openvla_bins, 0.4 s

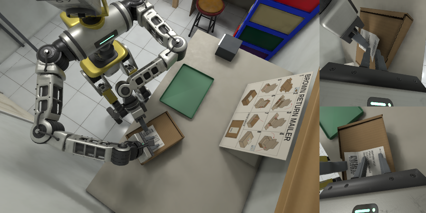R -26 164 742, 52 -3 85, 53 80 -30, 32. L -69 98 745, 37 81 46, -38 -32 87, 14. Base. Camera 1702, 1 -35 -94

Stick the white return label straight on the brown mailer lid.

109 95 126 128 128 128 0 135 98 113 128 128 128 93 128 128 128
